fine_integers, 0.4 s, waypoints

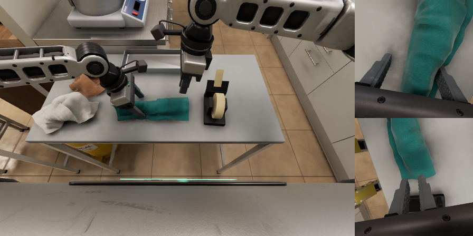R 387 -17 916, -9 17 -98, 100 0 -9, 16. L 389 130 817, 4 -31 -95, -99 -14 0, 72. Base. Head 0 62. Camera 104 0 1253, 47 0 -88, 0 -100 0
38746,-1653,91614,-20973,-20811,-799,1585,38877,12990,81722,21981,-19094,3467,7244,0,0,0,24,10825

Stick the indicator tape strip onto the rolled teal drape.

38748,-1652,91615,-20972,-20812,-798,1585,38869,12988,81724,22002,-19139,3570,6944,-7,0,0,48,10808
